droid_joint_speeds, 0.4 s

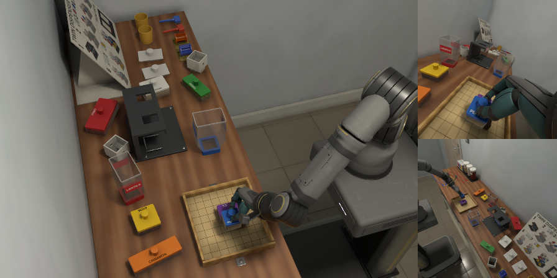R joints -46 27 -20 112 135 -56 -18, 474 66 959, 43 -6 -90, -8 -100 2, 5, tips 13 26 105, 13 50 106, 6 37 55. Torso joints 586. Base. Camera 696 618 1962, -18 -62 -77, -96 28 -1

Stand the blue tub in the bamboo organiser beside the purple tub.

[0.00, 0.02, 0.00, -0.01, 0.00, 0.01, 0.01, 1.00, 0.000, 0.000, 0.000, 0.000, 0.000, 0.000, 0.000, 0.000, 0.000, 0.000, 0.000, 0.000, 0.000]
